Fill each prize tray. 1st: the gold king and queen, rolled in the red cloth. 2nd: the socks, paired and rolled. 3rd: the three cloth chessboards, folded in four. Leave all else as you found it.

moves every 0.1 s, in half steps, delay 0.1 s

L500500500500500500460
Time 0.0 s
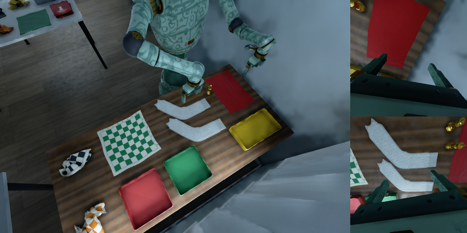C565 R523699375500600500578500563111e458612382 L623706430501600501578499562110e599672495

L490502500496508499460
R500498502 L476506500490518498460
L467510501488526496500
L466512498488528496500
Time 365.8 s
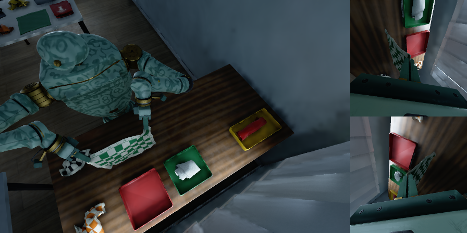C565 R407668278549583475424555535003e309634282 L466669314497584445514446417002e511670376

L502488498496504497500
L500498500
hold
hold
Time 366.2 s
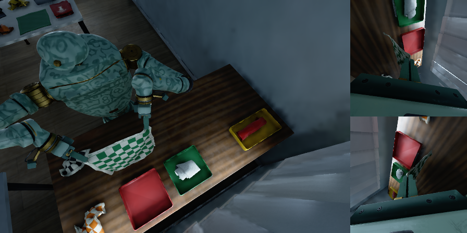C565 R407665278551582474424557531003e308633282 L467666313497582443510444418002e511670376

hold
hold
L500500502
hold
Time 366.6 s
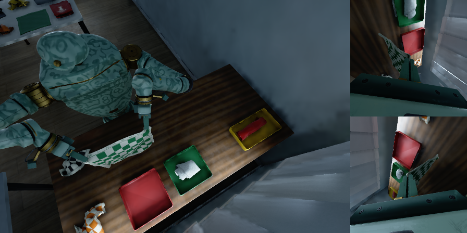C565 R407666278551582474424557531003e308633282 L467667313497582443510444418002e511670376

hold
hold
hold
hold
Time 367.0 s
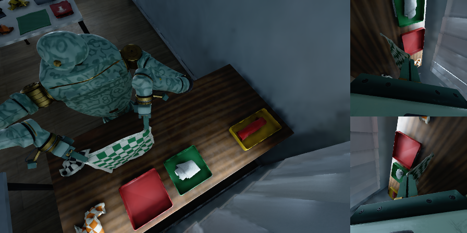C565 R407666278551582474424557531003e308633282 L467667313497582443510444418002e511670376

hold
hold
hold
hold
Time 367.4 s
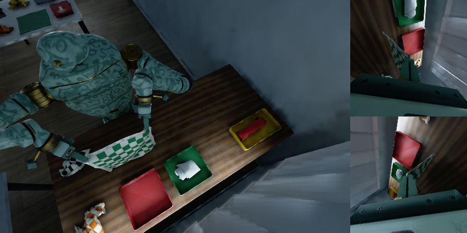C565 R407666278551582474424557531003e308633282 L467667313497582443510444418002e511670376

hold
hold
hold
hold
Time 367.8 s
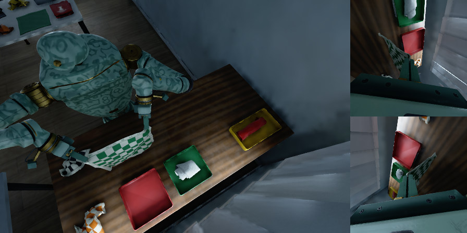C565 R407666278551582474424557531003e308633282 L467667313497582443510444418002e511670376

hold
hold
hold
hold
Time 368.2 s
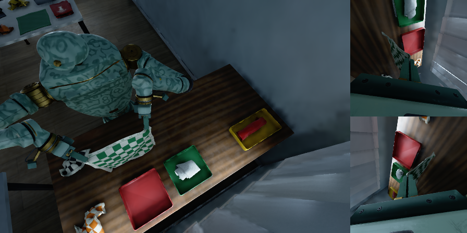C565 R407666278551582474424557531003e308633282 L467667313497582443510444418002e511670376

hold
hold
hold
hold
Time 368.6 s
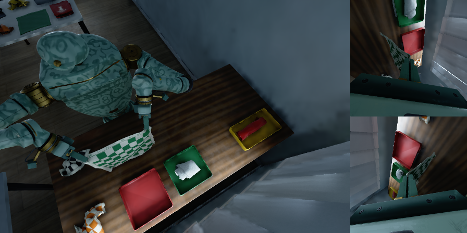C565 R407666278551582474424557531003e308633282 L467667313497582443510444418002e511670376

hold
hold
hold
hold
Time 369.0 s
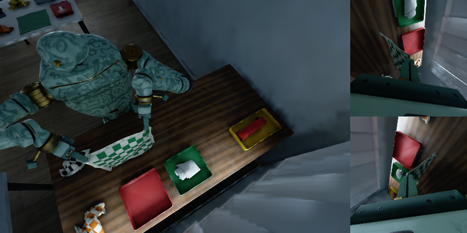C565 R407666278551582474424557531003e308633282 L467667313497582443510444418002e511670376

hold
hold
hold
hold
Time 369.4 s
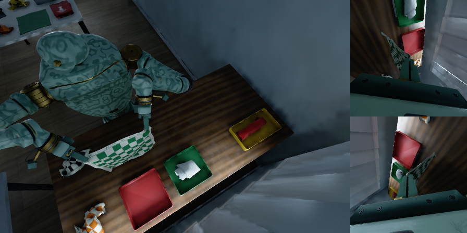C565 R407666278551582474424557531003e308633282 L467667313497582443510444418002e511670376

hold
hold
hold
hold
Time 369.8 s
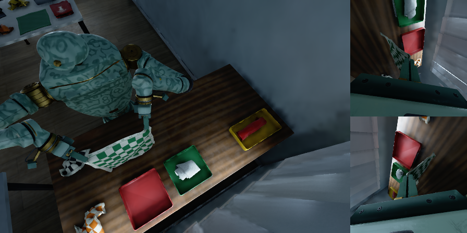C565 R407666278551582474424557531003e308633282 L467667313497582443510444418002e511670376

hold
hold
hold
hold
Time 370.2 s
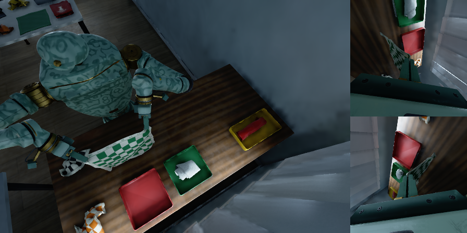C565 R407666278551582474424557531003e308633282 L467667313497582443510444418002e511670376

hold
hold
hold
hold
hold
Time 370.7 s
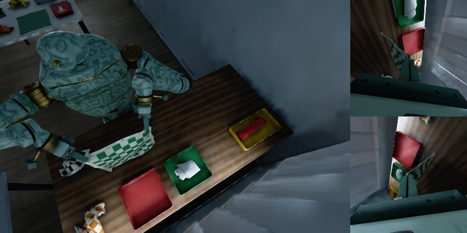C565 R407666278551582474424557531003e308633282 L467667313497582443510444418002e511670376

hold
hold
R509504485 L508504487
R517510468 L517510470
R523514459 L523514461
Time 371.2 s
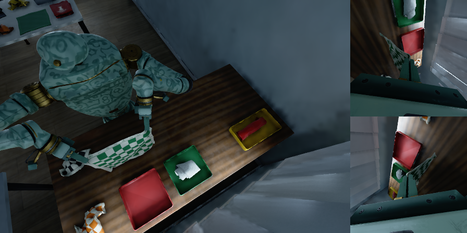C565 R409667275550583475424556531003e310634281 L469668310497582443510444418002e510672375

R520512463 L522512465
R509512483502502500500 L513512484502498500500e489520490
R498514502506504503500 L500514502506498503500
R489516516509506506500 L489516516510500504500
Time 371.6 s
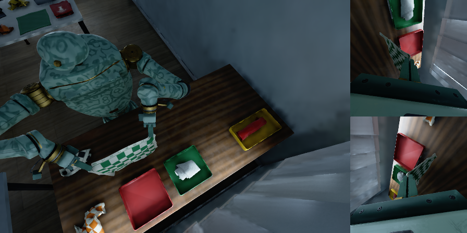C565 R411670270549584476423555533003e312635280 L472671305496584445511446417002e508676373

R485518528513506506500 L485518526512500504500
R482518534513506506500 L483518532512500504500
R480518533513506506500e491500503 L482520534511498506500
R481520531515506507500e491500503 L480520533511498506500
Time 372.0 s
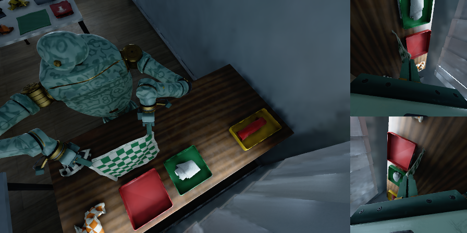C565 R408674275545587481423549541003e312636280 L469675310494587451513452413002e510675375

R483520532515506507500e498500502 L483520532513498506500
R483520530515508509500 L483520530513498506500
R483520530513508508500 L483520530513498506500
R483522532515508507500 L483520530513496506500
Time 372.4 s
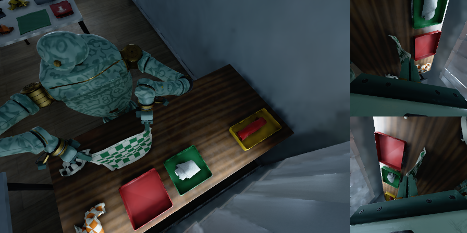C565 R404679282539591489423539551003e311636280 L465680318490591460517462409002e512673379

R483522530515508507500 L483522530513496506500
R483524528513506508500 L483524528513496506500
R485526526513506508500 L485528526513496506500
R485528526513506508500 L486528524513496506500e499514506
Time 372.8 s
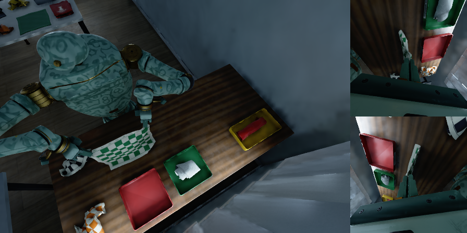C565 R401684288533594496424529559003e311638280 L461685324487594469521472406002e513673381

R486528524513506508500 L486528524513496506500
R486528524512506510500 L486528524513496506500
R485528526512506510500 L486528524515496507500
R485528526511506508500 L485528526515496507500
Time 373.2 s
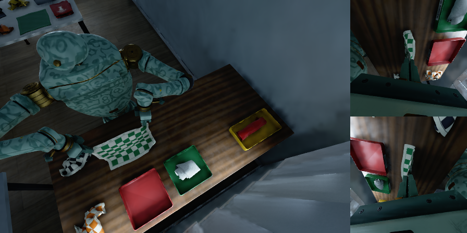C565 R398690293528596503425520564003e311640279 L459691328484596477525481405002e513675382

R485528526511506508500 L485528526513496506500
R486528524511508508500 L486528524513496506500
R486530524512508510500 L486530522513496504500
R486532522512506510500 L488532522513494504500
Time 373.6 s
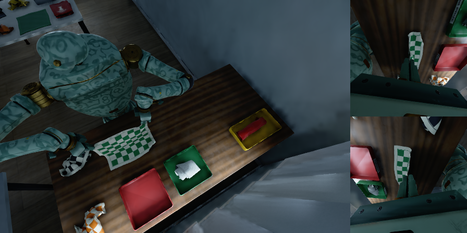C565 R395697299521597511429508570003e312643278 L455698334480597487529493405002e513678385

R488530522511506508500 L488532522513494506500
R488530522509506508500 L488530522511494506500e496522510
R486532522511506510500 L486530522512494504500e495524507
R486532522511506510500 L486530522513494504500
